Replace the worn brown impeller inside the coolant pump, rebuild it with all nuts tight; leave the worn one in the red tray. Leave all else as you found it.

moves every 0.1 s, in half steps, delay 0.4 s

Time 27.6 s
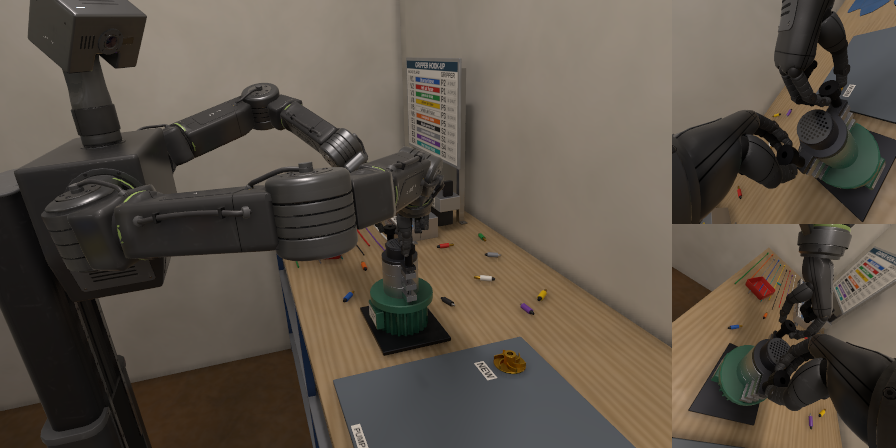C521 R527595451500600497494503600020t517524604i520555604m505557604r492534549l482533544e490541367 L521595478498600500400498503020t511476604i520443605m505443604r492466549l482466544e450531537

R498498502500602500500t497498500i500502500m500503500 L496498501502602500500t501501500i500498500m500498500
R496496501500628500500t498498500i500502500m500503500e482440430 L496496501500628500500t500502500i500497500m500497500
R494496501502634500500t497495500i500505500m500505500r500500502l500500501 L496498501500636498500t501506500i500495500m500495500r500500502l500500501
R494496501504630499500t497495500r500500503l500500503 L498496502497632496500r500500503
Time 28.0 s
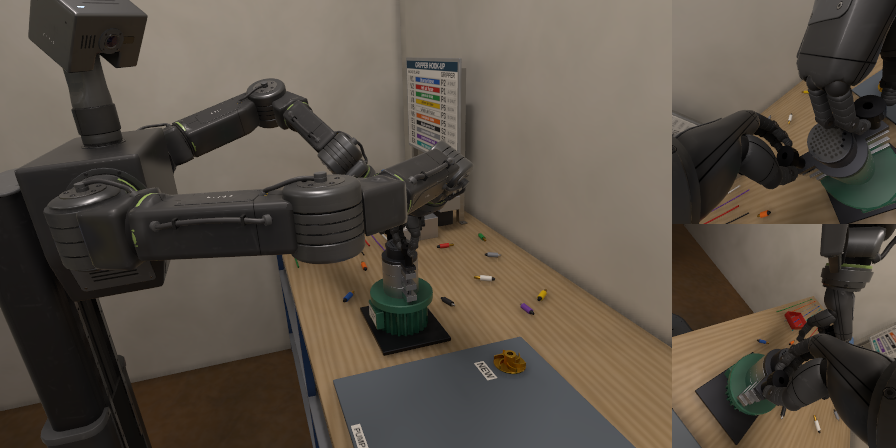C521 R527595452500600499457500590023t519521604i521556604m505557605r492533549l482533545e492547377 L521595478500600499406499465024t509478604i520442605m505442605r492466549l482466544e456528528

R492498502504626499500t497496500i500504500e485416507 L501496504497628494500t502504500l501502503
R494498501504628499500m500501500l500500503e494440530 L502496502497628496500t501502500
R496496501504636499500t498503500i499499501m500498501r500501503l500500503 L502498502498636498500t501497500i500502500m500501500r500500504l500500504
R500496500502642498500t499509500i499493501m500493501 L502498498496642499500t501491500i500508500m500507500
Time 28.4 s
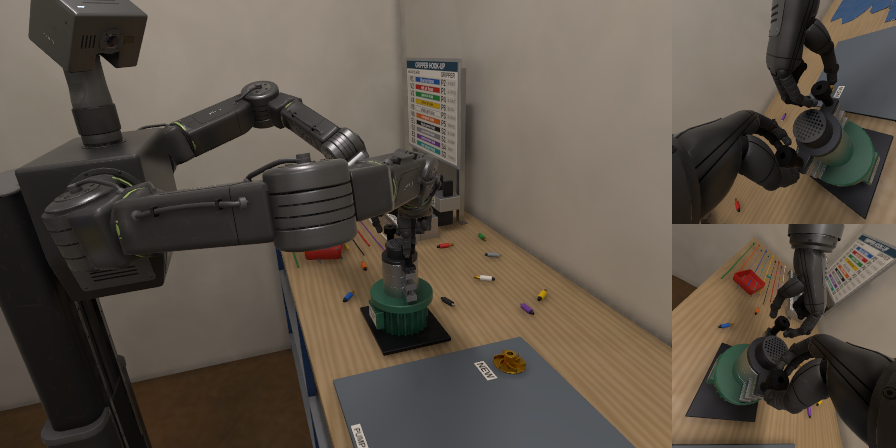C521 R528595452500600498525502597032t516517604i521560605m505562605r492533551l482533546e489538366 L520595477498600501406497533032t511482604i520438605m505437605r492467550l482466545e450529537

R502496502501642496500t499507500e510482592 L499498496494642499500t501489500i500511500m500511500
R502496500499604496500t500506499i500497499m500497499l500500499 L497498494494604499500t500499500i500501500m500501500l500500501
R500496500499552496500t501511497i500496498m500495497r499500498l501500498 L495498495496552499500t500495499i499500500m500500499r500500499l501500500
R498496498500480498500t502518495i499493498m499492497 L495498497500478500500t500487496i499503498m500502498r500500497l500500498
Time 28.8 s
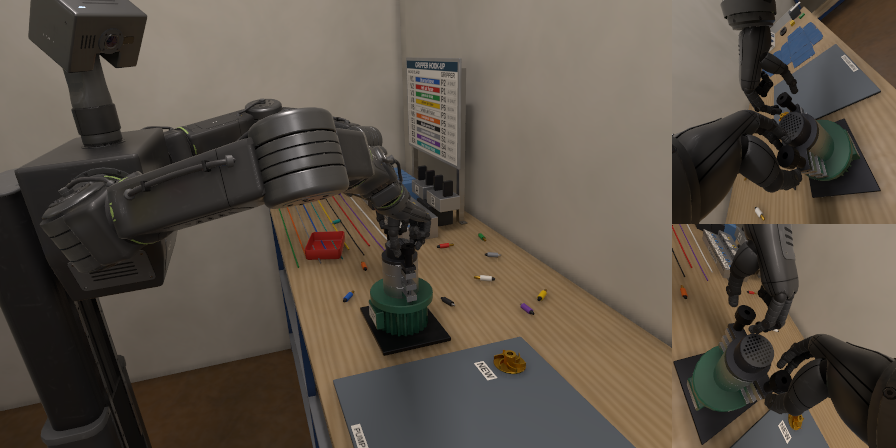C521 R527595452498600500588502547030t513518604i520561606m505561606r492534554l482533550e488526371 L521595478499600503461497592030t512481604i520439605m505438605r492467555l482467549e452543538

R498496498500420498500t503518495r500500498l501500498e495510446 L495498497502418502500t501483495i499507498m500506498l501500498e465472548
R497496496498382500500m500492498r500500498l501500498 L495498497502380502500r500500497l501500498
R497498496500366500500t502517495r500500498 L497498496500366500500t502483496i499507499m500506499l501500498
R499496496502366500500m500492497r500500498l500500498 L497496496498368498500r500500498l500500498e471408518
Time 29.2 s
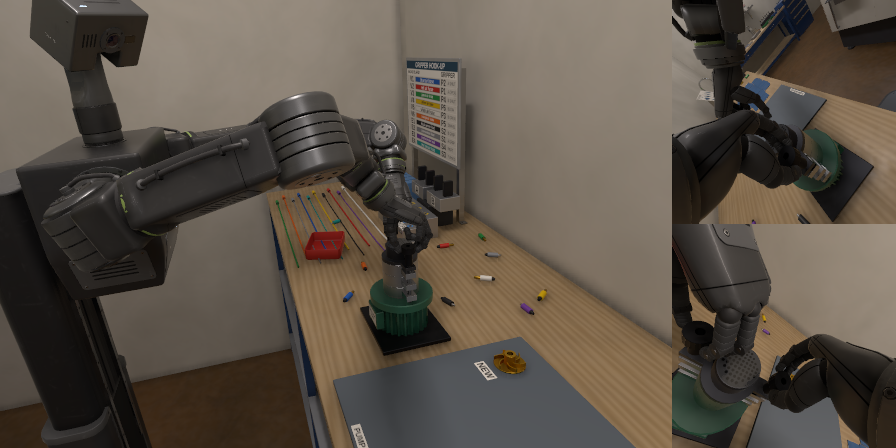C521 R527595452499600501600501507022t512522604i520555604m506558605r492534554l482533549e489524379 L521595478500600499503501600025t513479604i520443605m505442604r492467555l482467550e457548531

R502496498504370499500t500515495i500494498r500500498l500500498 L497496496497374496500t503483495i499507498r500500498l500500498e485412497
R504496499504372499500r500500498 L496498499497374496500r500500498l500500498e499438484
R504496499504366499500 L496498499498368498500r500500498
R502496500504358501500t498516495r500501498l500501498 L498498498498360498500
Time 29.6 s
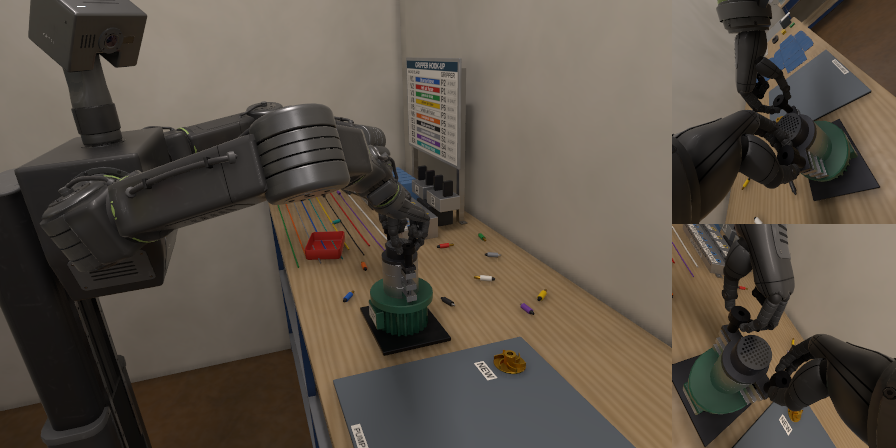C521 R526595452498600498570502571020t514524604i519555605m505557605r492534551l483533546e488527368 L521595478499600502435498576021t512478604i520444605m505444604r492467552l483467547e449538540

R500496502504354501500 L500498500500354498500t504485496i499509498m500509497r500499498l500499499e548474425
R498496502507374503500t497509498i499497499m500497499r500500499l500500499 L500498500501374496500t502492498i499505499m500505498r500500499l500500499
R498496502507420503500t499501500i500499500m500499500r500499501l500500501 L500498500504420497500t500499500i500501500m500501500r500500501l500500501
R498496502505482503500t499499500i500501500m500501500 L500498500504484497500t499501500i500499500m500499500
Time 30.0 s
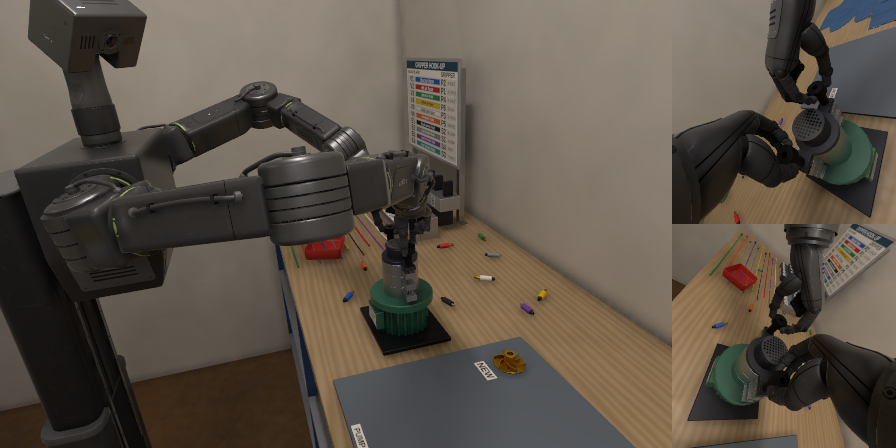C521 R527595452500600497515503599020t517523604i520555604m505556605r492534549l482533545e489536365 L521595478498600500403498524020t512476604i520443605m505442605r492467549l482467545e449530538

R498498502502552502500t499498500i500501500m500502500l500500501 L498498500502552500500t500501500i500498500m500498500l500500501e483502528
R496498503500602500500t499498500i500502500m500503500 L496498501500602500500t500501499i500497500m500497500
R494498501500628500500t499498500i500502500m500503500e482440428 L494498501500630500500t500501499i500497500m500497500
R494496501502634500500t498494500i500506500m500505500r500500502l500500501 L496498503500636500500t500506500i500495500m500495500r500500502l500500501
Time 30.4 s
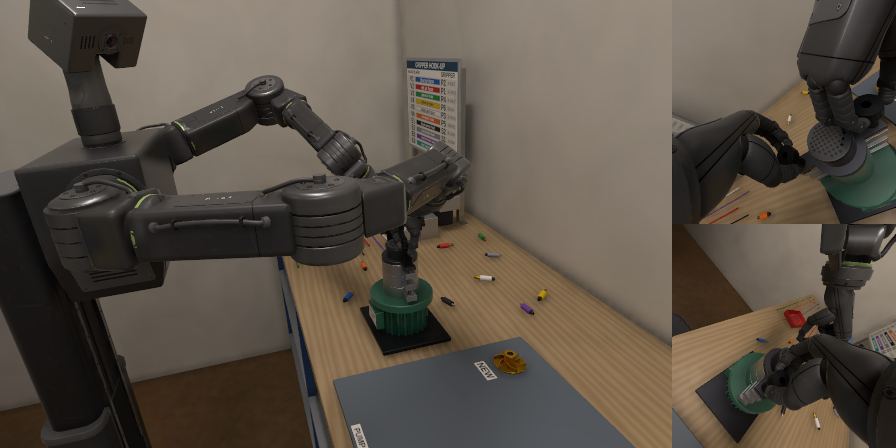C521 R527595451500600500454501589022t518522605i520556605m505556605r492534549l482533544e492547376 L521595477500600499407500462022t511477604i520443605m506442605r492467549l482467545e455527528

R494496501504632499500t497494500r500500503 L498496502500634498500m500497500
R494496501504630499500t497496500m500503500l500500501e489428504 L502496502497630496500l500500501
R494498501504632499500l500500501 L502496502495634497500t501502500r500500502l500500501e511602512
R496496503504638499500t498505500i499498501m500498501r500500504l501499504 L502498502496640499500t501497500i500502500m500502500r499500504l500501504
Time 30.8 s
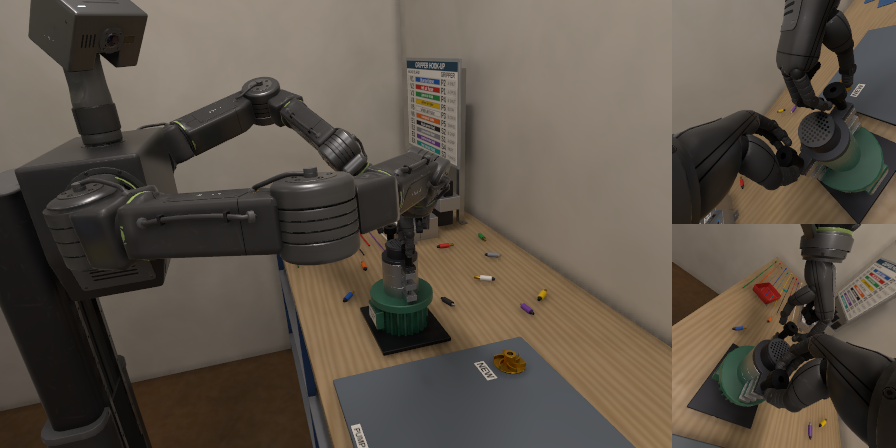C521 R528595452500600498506502600028t517519605i520559605m505560605r492533549l482533545e490543368 L521595477498600500401498514028t512479604i520440605m506438605r492467550l482467545e451527534

R500496502502644498500t499510500i499492500m500492500 L500498500496646499500t501491500i500508500m500507500
R502496502501640496500t499505500i500495500m500496500e510482592 L498498498494640499500t500489500i500511500m500511500
R500496500499602496500t500507499m500497499r500501500 L495498495494602499500t500498500i500501500m500501500
R500496498499558496500t501512497i499496499m500495498r500500498l500501499 L495498495494558501500t500494498i499502499m500501499r500499499l501500499
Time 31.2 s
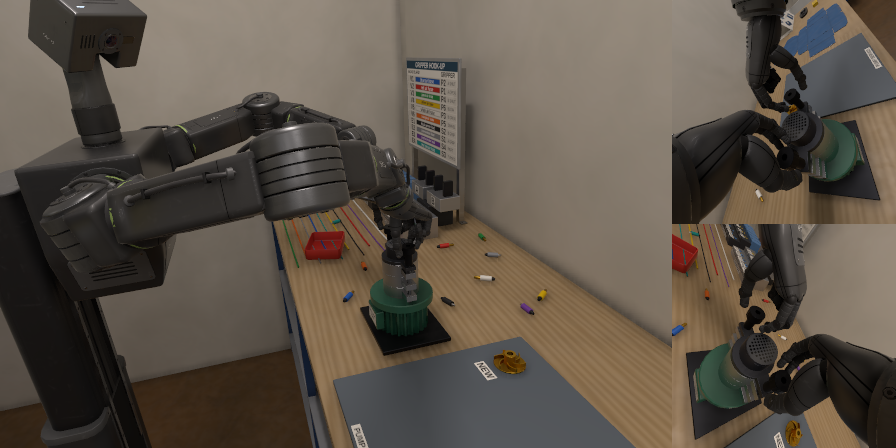C521 R527595452499600499571502570037t514514605i520563605m505563605r492533552l482533546e488530366 L521595478499600502437497578036t512485604i520436605m506436605r492467553l482467547e449536540

R498496498t502518494i499493498m500492497r500500497l500500498 Lt500486496i499504498m500503498r500500497l501500498
Rt502517495 Lt501483495i499507498m499506498
Rt502517495i500494499m500491497r500500498l501500498 Li499505499l501500498
Rr500500498l501501498 Lt501483495i499507499m500506499r500500498l501500498
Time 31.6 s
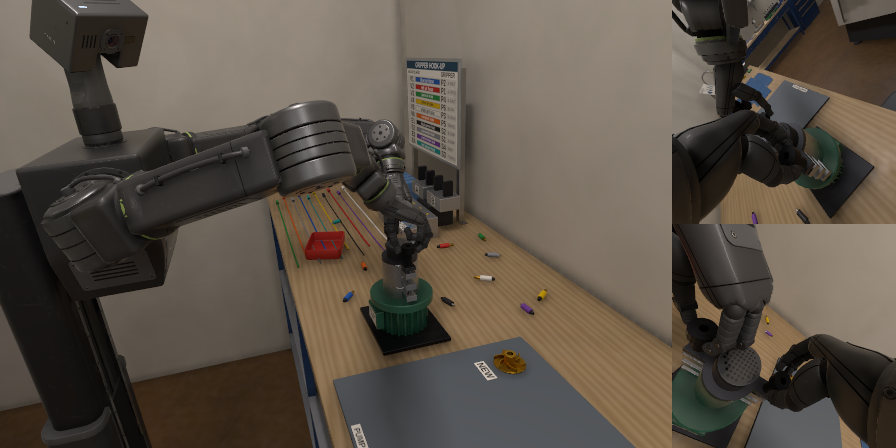C521 R527595452499600501600501506023t512522604i520557605m505558605r492534555l482533549e489526379 L521595478501600500505500600024t513479604i520443605m506442605r491467555l482467550e457549531

R500498498500476500500r500500498 L497498496502474500500r500500498e489492516
R500498498500432500500r500500498l500500498 L497498496502430500500r500500498l500500498
R498498498500390500500r500500498l500500498e497510454 L498498498502388500500r500500498l500500498e452460565
R497498496500364502500e490522420 L498498498500364500500r500500498
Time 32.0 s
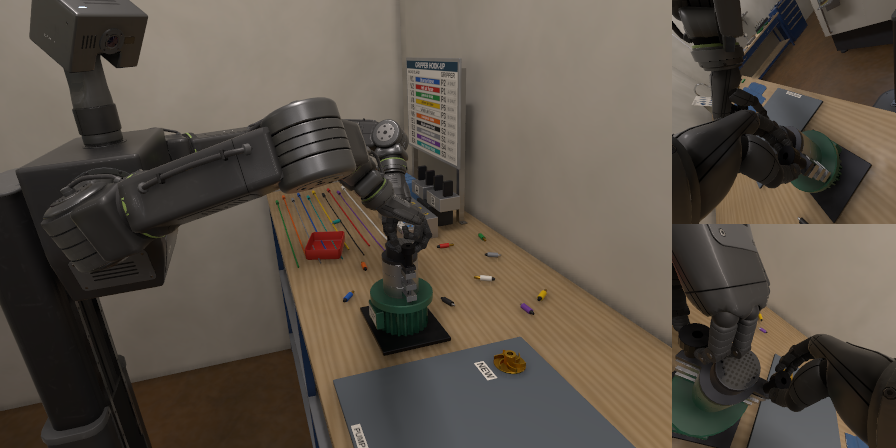C521 R527595452500600500600500503020t512523604i520555605m505557605r492534552l483533547e489526380 L521595478500600499508501600021t514478604i519444605m505444604r491467553l483467547e458549530

R497498496500358500500m500493498r500501498 L498498498498360498500m499506498r500499498l500499498
R500498498504362499500 L498498498496364499500
R502498500504366499500 L496500499496368499500
R502498500504364499500m500491497r499501499l500501499 L496500499496364499500
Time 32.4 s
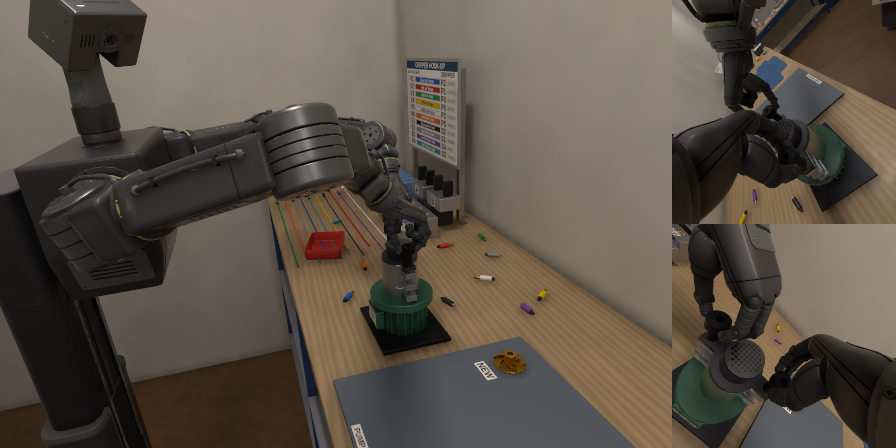C521 R527595452499600499592501540020t513523604i520555605m505557605r492533550l483533545e489526374 L521595478500600502468498595021t513478604i520445605m506444605r492467550l482467545e454547536

R502498502504356501500 L498498500498358498500r500499499l500499499e531456449
R500498502506352501500 L500498500499354496500
R498496502507364503500t498511497i499496499m499495498 L500498500501366496500t502490497i499505498m500506498
R496496503507408503500t498503500i500499500m500499500 L500498500502408498500t500498500i500501500m500502500r500501501l500501501e537492442
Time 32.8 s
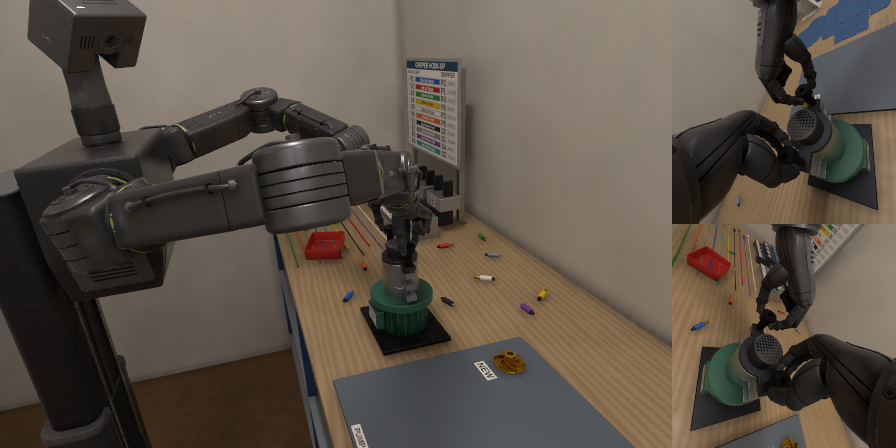C521 R527595451499600497538503592020t514523604i520555605m505557605r492534548l483533544e488533365 L521595478499600501411498546020t512477604i520444605m505443605r492466549l482466544e449533540

R496498503505468503500t499499500i500501500m500501500e506510529 L498498502502468500500t499501500i500499500m500499500
R497498505502540502500t499499500i500501500m500502500 L498498500502540500500t500501500m500498500
R496498503500594500500t498499500i500502500m500503500 L496500501500594500500t500501500i500498500m500497500e466510554
R494498503500624500500t498498500i500502500m500503500 L496500501500626500500t500501500i500497500m500497500
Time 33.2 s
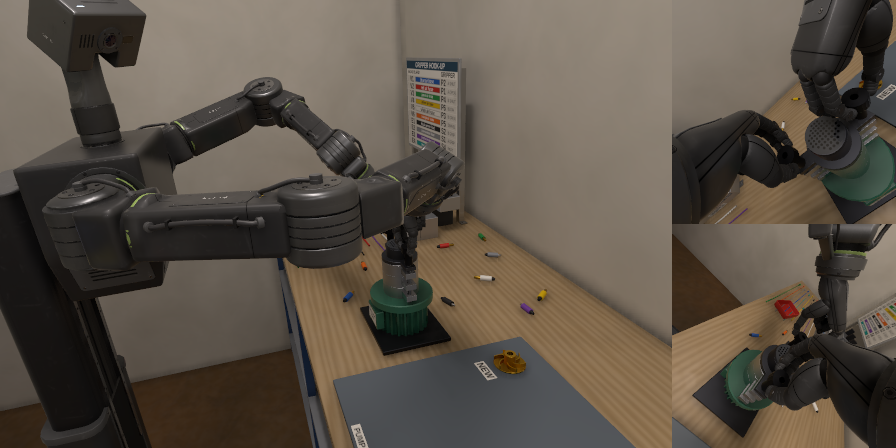C521 R527595451501600499462501593021t517523604i520556605m505556605r491535548l482534543e491546373 L521595478500600499404500471021t512476604i520443605m505442605r492465548l482466543e454528531

R494496501502634500500t498494499i500506500m500506500r500500501l500500501e479418443 L494498503500636500500t500506500i500494500m500495500r500500501l501500501
R494496501504634499500t498493499r500499504 L496496503498634498500t500506500m500497500r500500503l501501502
R494496501504630499500t498496500r500499503l500499504e484408501 L500496502497630496500t501505500l500501504
R494498501502632500500r500499505l500499503e494444524 L502496502495632497500
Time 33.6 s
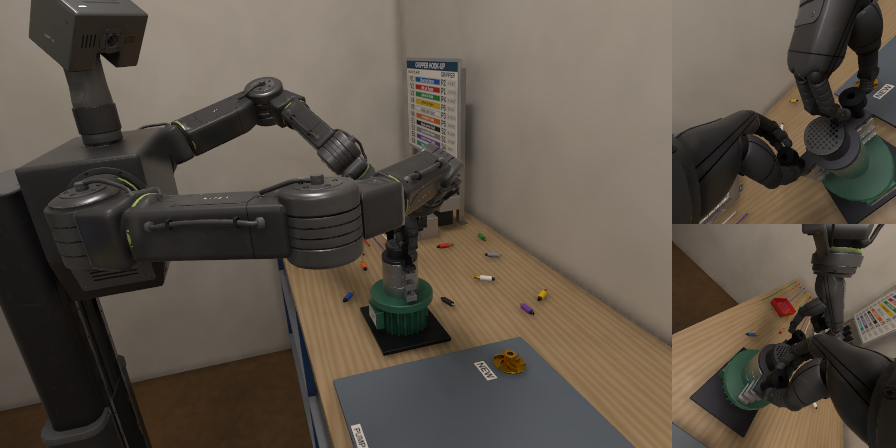C521 R528595452500600498492502600027t515520605i521558605m505559605r491535548l482534543e490543368 L521595477499600500400499501027t512480604i520441605m505439605r492466549l482467544e452528534

R496498501502636500500t499502500i499498500m500499500r500500505l500499505 L502498500495638497500t501497500i500501500m501501500r500500504l500500504
R500498502502644498500t499508500i499492500m500493500r500500504 L502498498496644499500t500491500i500507500m501507500
R502496502501644496500t500512500i500489500m500488500e512484589 L499496496494644499500t500489500i500511500m500511500
R500494500501608496500t500504500i500499500m500499500 L497496494494608499500t500496500i500502500m500502500
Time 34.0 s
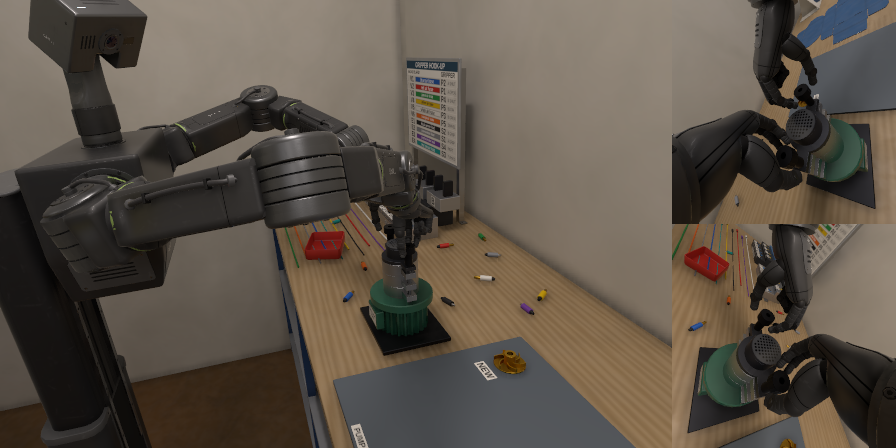C521 R527595452499600499562502579037t513514605i521564605m505564605r492534552l482533546e488529366 L521595478499600502427497568036t512485604i520437605m505436605r492466552l482468547e449535540

R498496498499558496500t501509498i499497499m500497499r500500498l501500499 L495496495494558501500t501491498i499503499m500502499r500499498l500499498
R496496499500486498500t502516495i499495498m500495497l501500498 L495498497498486500500t501484495i499506498m500504498r500500497l501500498
R498498498498424498500t502517495i499493498m500493498r500500497e495508452 L495498497500424500500t501483495i499507498m500506498l501500498e468474545
R497498496500384500500t501514496i499495499m500494498l500500498 L497498496500382500500t501482494i499508498m499508497r500500498l501500498
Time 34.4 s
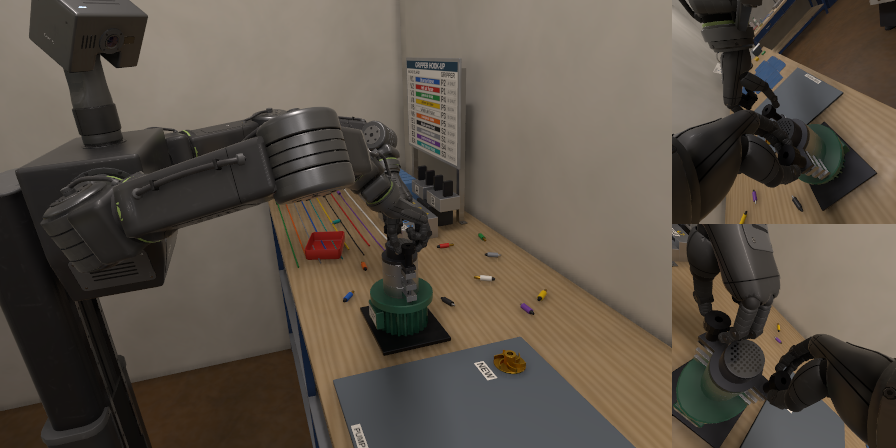C521 R527595452499600501599501514024t512520605i520556606m505557606r492534556l482533550e489527377 L521595478500600501495499600023t513479605i520443606m505443605r492467555l482468550e456547533

R497498496500366500500t501515496r500500498l500500498 L495498497500366500500t501483495r500500498
R499498496502364500500i499495499m500493498r500500498 L497496496498366498500i499508498r500500498l500500498
R502498498504366497500t500513496r500500498l501501498 L497496496496370499500t502483495m500507498r500500498l500500498
R504498499504368499500m500492497r500500498 L495498497496370499500r500500498e500434482
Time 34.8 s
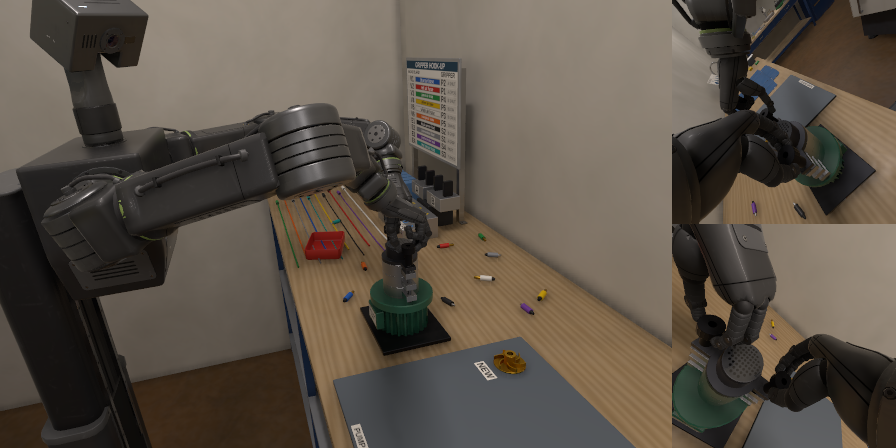C521 R527595452499600500596501529021t513523604i520555605m505557605r492534553l482533548e489527376 L521595478500600501480499598021t513477604i520444605m506443605r492466552l483467548e455547534

R504498499504364499500 L498498498496364499500
R502498500504358501500t499514495m500494497r500500498l500500498 L500498498498358498500r500499498l500499498
R500498502506354501500 L500498500500354498500e548474425
R498496502507374503500t497508498i500497499m500497499l500500499 L500496500502376498500t502491498i499505499m500505499r500500499l500500499
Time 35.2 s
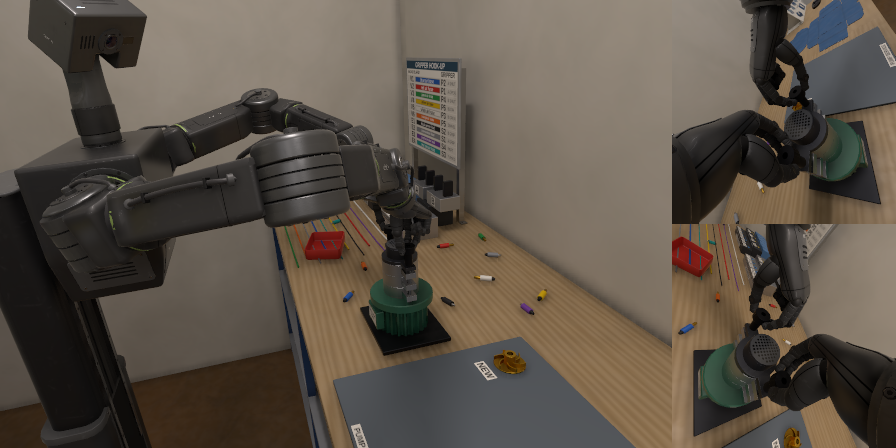C521 R527595452499600498542502591021t514523604i519555605m505557605r492534550l483534545e488534365 L521595478499600501413498550020t512476604i520444605m505443605r492466550l482467545e448531539

R498496502507420503500t499500500i500499500m500499500r500500501l500500501 L500496500504420497500t500499500i500501500m500501500r500501501l500501501
R499498504504482501500t499499500i500501500m500501500 L498498500502484498500t499501500i500499500m500499500
R499498504500552500500t499498500i499501500m500501500 L498498500502552500500t500501500i500498500m500498500e481502528
R496498503500604500500t499499500i499502500m500503500e485468425 L496498501500602500500t501501500i500497500m500497500
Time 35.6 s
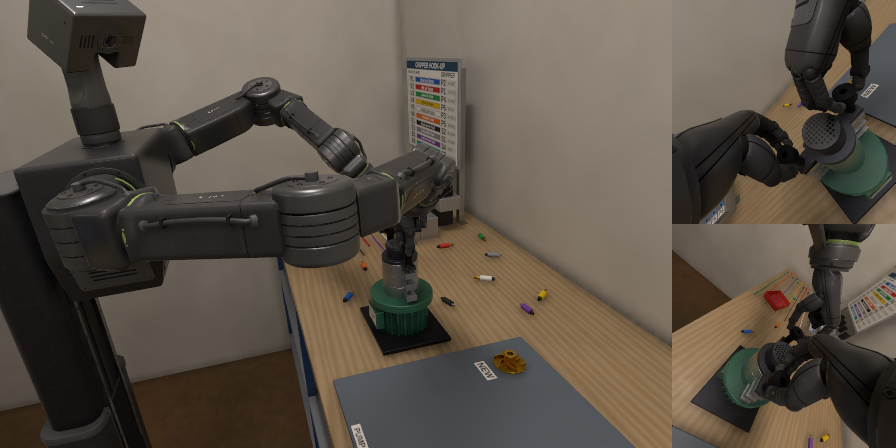C521 R527595451501600498475502597021t517523604i520555605m505557604r492534549l482534544e491544370 L521595478499600499401499483020t511476604i520443605m505443605r492466548l482466543e452527533

R494498501500632500500t499498500i500502500m500503500 L496498501500632500500t501501500i500497500m500497500
R494496499502638500500t498495500i500506500m500505500r500500502l500500501e479418445 L494498501500640500500t500506499i500495500m500495500r500500502l500500501
R494496501504634499500m500504501r500500503l501499502 L498498502498636498500t501507499m500497500
R494496501504630499500t498497500i500504500r500500503l501498503e489426504 L502496502497632496500t501505500r500499504l500500503e494582532
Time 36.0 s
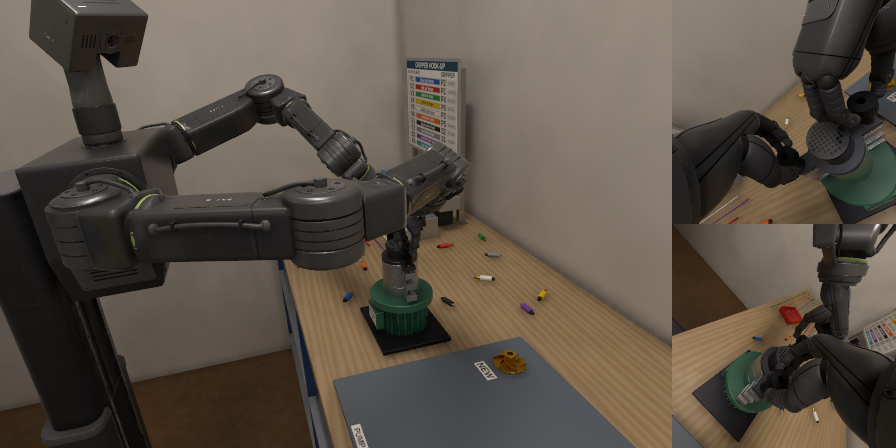C521 R528595452500600499469501595026t516520604i520557605m505558604r492534550l482534545e492547375 L521595477500600500403500478025t511479605i520442605m505441605r492467549l482467544e455526529

R494498501504634499500t498499500r500501503 L504496501495634497500m501499500l500500503
R496498503504640499500t498504500i500496500m500497500r500500503l500500503 L502498502496640499500t501496500i500503500m501503500r499500504l500500504
R500496502502644498500t499510500i500490500m500491500 L500498500494646499500t501490500i500509500m500509500
R502494502501636496500t500502500i500498500m500498500e510480594 L495498497494636499500t501498500i500502500m500502500
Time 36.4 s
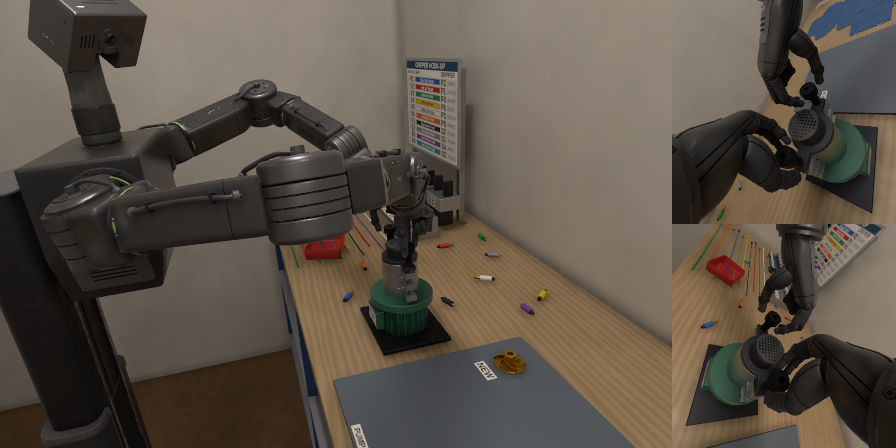C521 R527595452500600498543502590035t515515604i519563605m505563605r492534552l482533546e489536365 L520595477498600502414497551035t512485604i520437605m505437605r492467551l482467545e449529538

R500494500499594496500t500507499i500497499m500497499r500500499 L495498495494594499500t500493499i499502499m500502499r500499500l501500500
R498496498499538496500t501512497i500496499m500494498r500500498l500500498 L495498495496538501500t501487497i499506499m500505498r500500498l501500498
R496498499500466498500t502519495i499492498m500492497r500500497 L495498497498466502500t501481495i499509498m500509497
R498498498500410500500e495510442 L495498497500408502500t501483495r500500498l501500498e459470551
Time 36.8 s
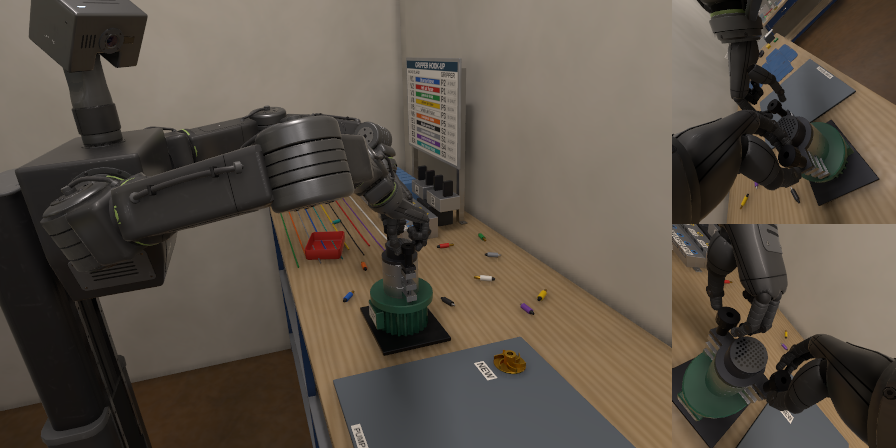C521 R527595452498600500597502525025t513521605i520557605m505558605r492534555l482533550e489528374 L521595478500600502484498599025t513480604i520442605m505442605r491467555l482467550e454547535

R497498496500374500500t503518495i499494499m499491497r500500498l501500498 L495498497502372500500t502483495i499508498r500500498l501500498
R497498496500362500500t501517495r500500498 L495496497500360498500t503483495r500500498
R500498498502362498500t499516495r500500498l501500498 L495496497498364498500r500500498l500500498
R502498498504366499500t498515495i500493498r500500498l500500498 L495498497495368497500r500500498l500500498
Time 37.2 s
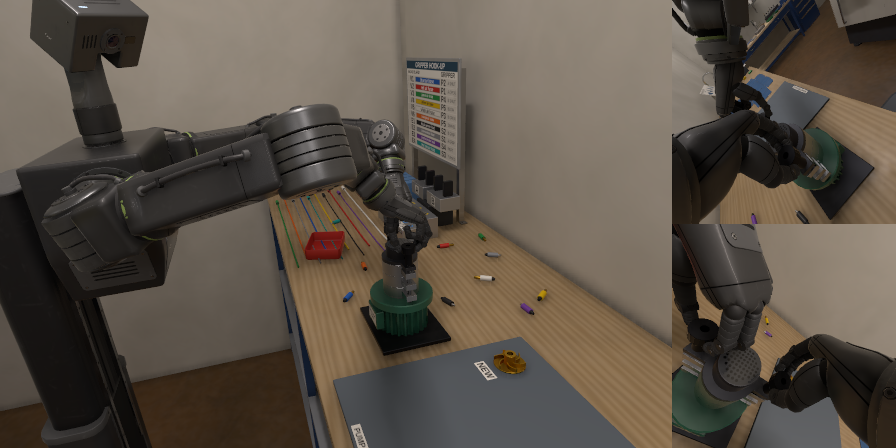C521 R527595452499600500596501526020t513523604i519554604m506557604r492534553l482533548e489528374 L521595478500600501483499599021t512477604i520444605m505444604r491466553l482467548e454547535

R504496499504366499500e512574498 L496498499496368499500
R504496499504362499500i499494498r500500498l500501498 L498498498498362498500t504484495m500507498r500500498l500499498
R502496502504356501500 L500498498500358498500
R500496502507356503500t495516495r499501498e522564593 L500498498502356498500e552478421
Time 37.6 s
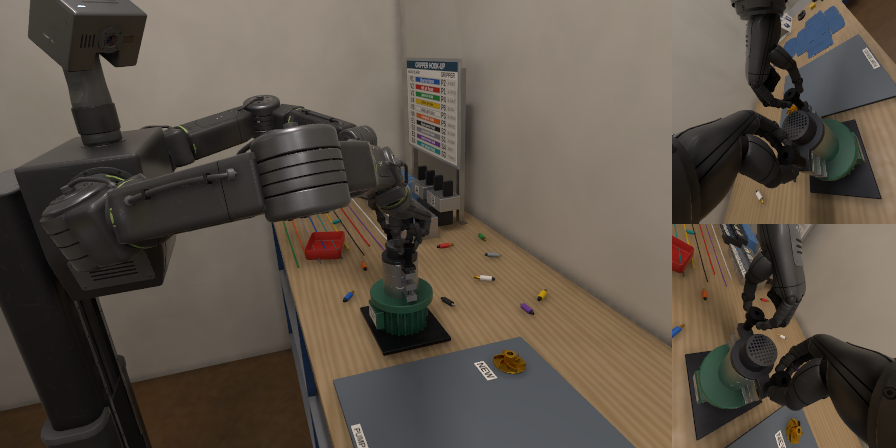C521 R527595452499600498551502586019t514524604i520554605m504557605r492533550l483533545e488532365 L521595478499600502419498559020t511477604i520444605m505444604r492467551l482467546e448534540

R498496502507388503500 L500496500503390495500t505486496i498510498m499509498r500499499l500499499
R498496502507432503500t493516495m501493498l500501499 L500496500504434497500e529484449
hold
Rt492516495r500501499l500501500 L498498500
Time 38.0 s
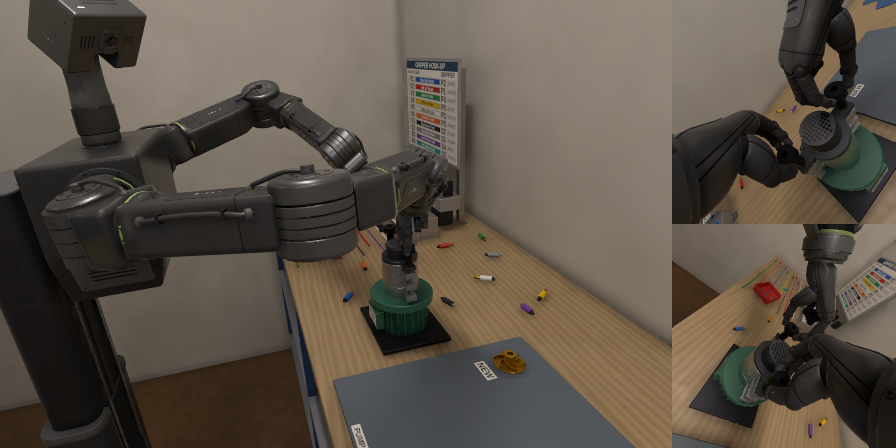C521 R527594451501600497486503599019t517523604i520555605m505556604r492533549l483534544e490542368 L521595478498600499400498495020t511475604i520443605m505442604r492467549l482466544e451529536

Lt504484495i499509497m501507497r500499499l500499500
hold
Rt496510497i500497499m500495498 Lt502490497i499505498m500504498
R499498504500504500500t500502500i500499500m500499500 L498498498500504500500t500498500i500501500m499501500r500501501l500501500
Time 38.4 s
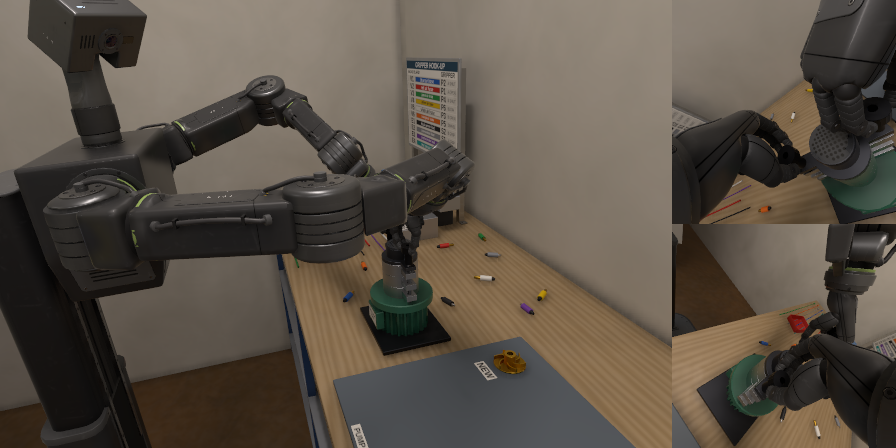C521 R527594451500600500450500586020t515523604i520555605m506556605r491534547l482535543e492547378 L521594478500600500409500458020t513477604i519443605m504444605r492466548l482465543e456526527

R499498504500522500500t500499500i500501500m500501500 L498498498500522500500t500501500i500499500m499500500
R499498504500564500500t500499500i500502500m500502500 L498500500500564500500t500502500i500499500m500499500
R498498502500604500500t499499500i500502500m500502500e486466427 L498500500500604500500t500502500i500498500m500498500e461510561
R496498501500628500500t500499500i499503500m500503500 L496498501500628500500t500502500i500497500m500498500
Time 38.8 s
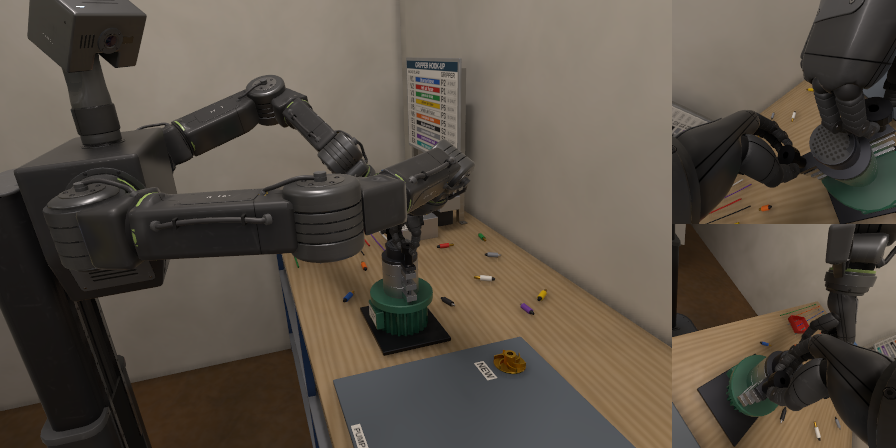C521 R527594451500600500449500586021t515523604i520555605m506557605r492535547l482535543e492547378 L521594478500600500409500458021t513477604i520443605m505443605r492465547l482465543e456526527

R494496499502634500500t499494499i499506500m500506500r500500501l500499502 L496496501500636498500t500507500i500494500m500494500r500500502l500500501
R492496502504630499500t499494499i500506500r500499503l500499503e480404482 L496496503497632496500m501495500l500501503
R492496502504626499500t498496500m499503500r500499506l500499502e484416503 L500496502497626496500t500504500i500497500r500499504
R494498503504628501500l500499504e493440526 L503496504495628497500r500500503l501501504e507596515
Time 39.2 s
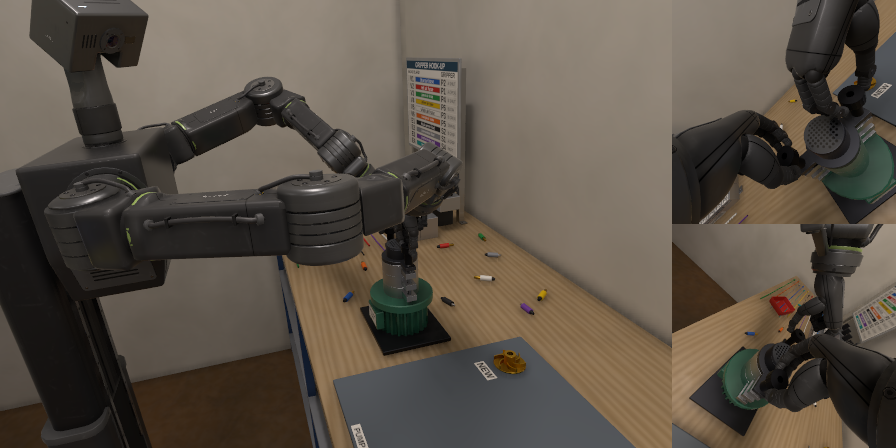C521 R528595452501600498485502599026t515520605i520558605m506559605r492535547l482535543e491545372 L521595477499600500400499494026t513480604i520441605m504441605r492466548l481466543e453527532

R498498500504636499500t499502500i500499500m499498500r500500505l501499504 L502498502496636499500t500497500i500501500m500501500r500500505l501501505
R500498502502642498500t499508500i500493500m500493500 L500500500496642501500t500491500i500507500m500507500
R502496502501642496500t500510500i500491500m500491500e510482592 L498500498494644501500t500489500i500512500m500511500l500500502e559562427
R500494500501608496500t500506499i500498500m500498499 L497498494494608499500t500497500i500501500m500501500
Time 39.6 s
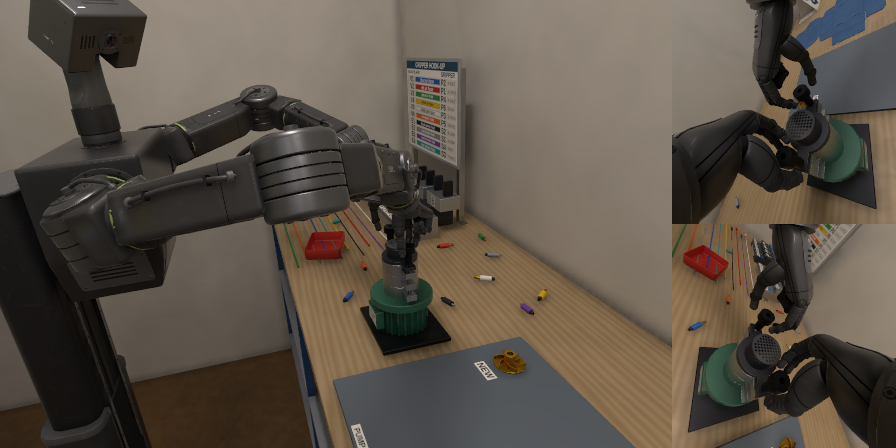C521 R527594452499600498555502584037t514514604i520564605m506564605r492534552l482534546e488531366 L520594478499600502422498562037t513485604i520436605m505436605r492466552l481467546e448532540

R498496498499558496500t501511497i499496499m500496498r500500498l500500499 L495496495494558499500t501492498i500503499m500503499r500500498l500499498
R498496498500486498500t502517495i499494498m500493497l500500498 L495496495498486500500t501485495i499506497m500505497
R498498498498424498500t502517495i499493498r500500497e497510452 L495498497502424500500t501482494i499508498m500507497r500500497l501500498e466474545
R497498496498384500500m500492498l501500498 L495498497502382502500t501482495m500507498l501500498
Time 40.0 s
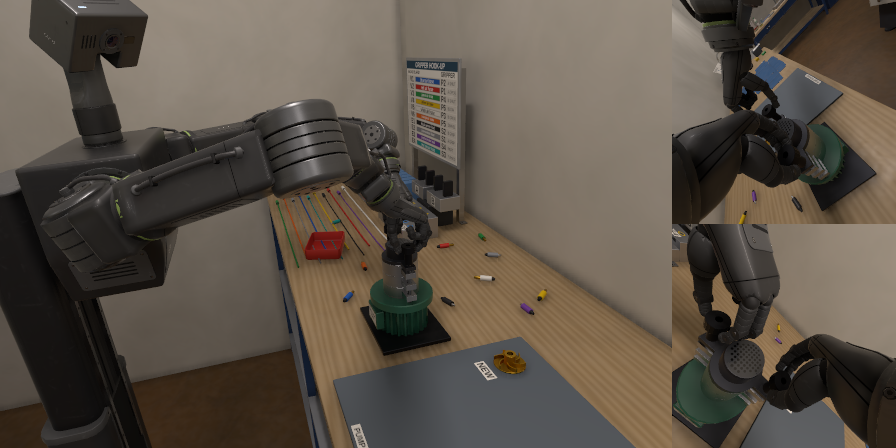C521 R527595452498600500598502522024t513521605i520557605m505557605r492534555l482533549e488526374 L521595478500600502488498599023t513478605i520442606m505443605r492466556l482467550e454546536

R497498496500366500500t501517495r500500498l501500498 L495496497500366500500r500500498e454424548
R499496496502364500500r500500498 L497496496498366498500r500500498l500500498
R502496498504368499500t500515496i500495499m500491497r500500498l500500498 L497496496495370497500t503483495r500500498l500500498e484398493
R504496499504370499500r500500498 L495498497498370498500r500500498e500406469
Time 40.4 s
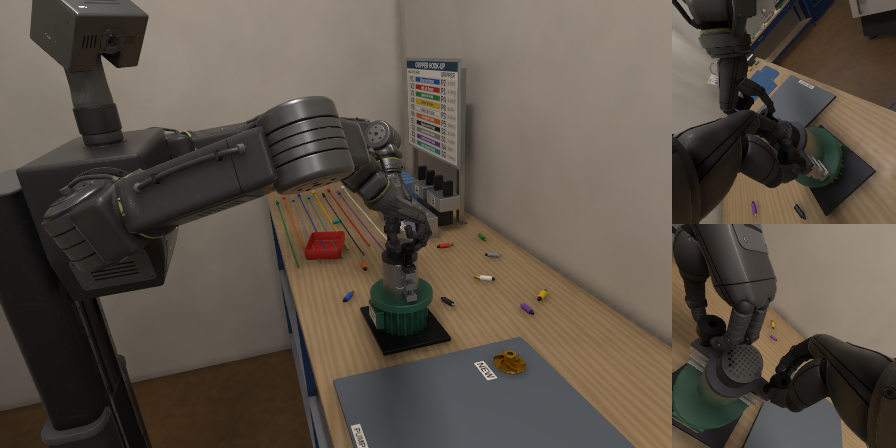C521 R527595452499600500595501530020t513523604i519554604m505557604r492534553l482533548e489525376 L521595478500600501480499598021t513477604i520444604m505444604r492466553l482467548e455547534

R504498499504364499500 L496498499498366498500
R502498500504358501500t498517495m499493498r500501498l500501499 L498498498500360498500i499507498m500508497r499500498l500499498e534450434
R500498500507352503500 L500498500502354498500
R498496502507374503500t497509498i499497500m500497499r500500499 L500496500501374496500t503492498i499505499m500506498r500500499l500500499
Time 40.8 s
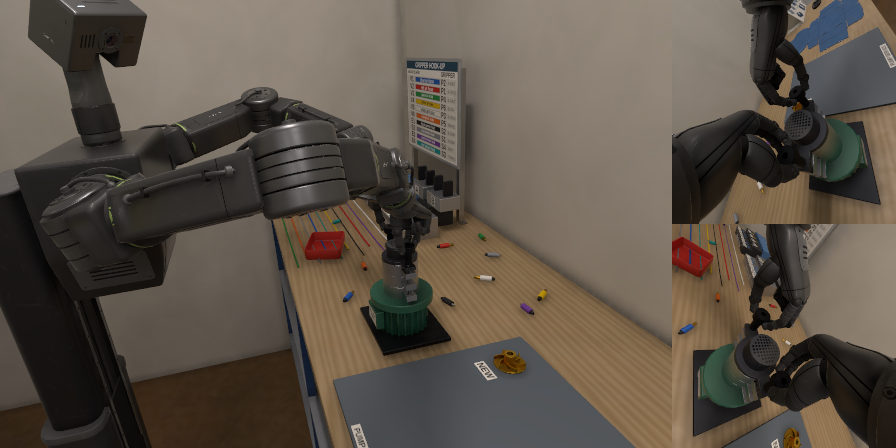C521 R527594452499600498542502591020t514523604i520554604m505556605r492534550l482533545e488532365 L521595478499600501413499550020t512476604i520444605m505443605r492466550l482467545e449529539

R498498502507418503500t499500500i500499500m501499500r500499501l500499501 Lt500499500i500501500m500501500r501500501l500501501
R499498504504484501500t499498500i500500499m501500500 L500498500502484498500t499501500i500499500m500499500l500500501e509498484
R496498503500552502500t498498500i500501500m500501500 L498498500502552500500t500501500i500498500m500498500r500500501l500500501
R496498501500602500500t498498500i500502500m500502500e486466427 L498498500502602502500t500501500i500497500m500497500e466510556
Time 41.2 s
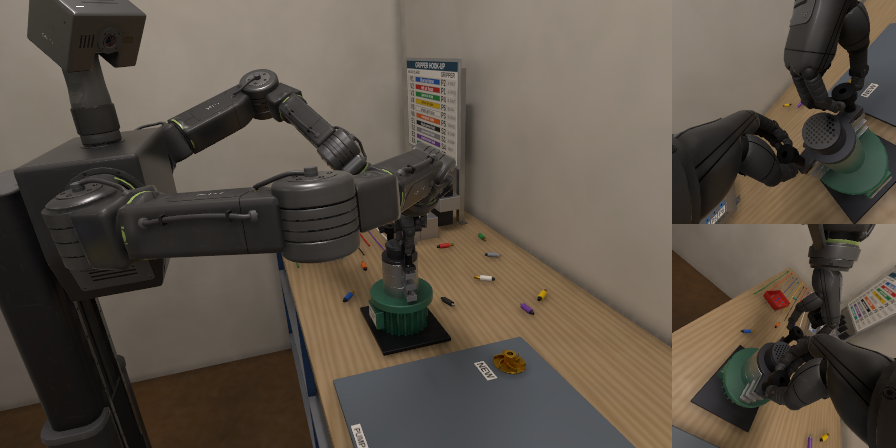C521 R527594451501600498474502597020t517524604i520555605m505556605r492535548l482534544e491543370 L521594478499600499401499483020t512475604i520443605m505442605r491466549l482466544e452523531

R494496501500628500500t499498500i500502500m500503500 L496498501502628500500t500501500i500497500m500497500
R494496501502634500500t499494500i500506500m500506500r500500502l500500501 L496498501500636500500t500507499i500495500m500495500r500500502l500500501
R494496501504630501500t498495500i500507500 L498496502497632496500t501508499i500497500m500497500r500500503l500500502
R494498501504626501500t497497500i500504501m500504500l500500501 L502496502497628496500t501505500i500498500r500500503l500500503e492586540
